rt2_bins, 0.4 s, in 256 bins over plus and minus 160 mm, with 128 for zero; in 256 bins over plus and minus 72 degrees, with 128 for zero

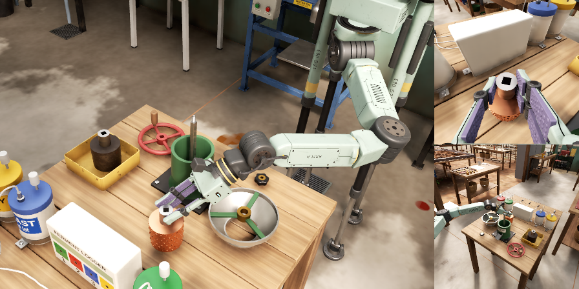R 970 -100 107, 69 -47 -55, -56 -83 0, 31. Base. Camera 1479 342 902, -63 -41 -66, -58 81 6

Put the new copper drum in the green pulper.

0 128 129 165 128 129 134 255 128 128 128
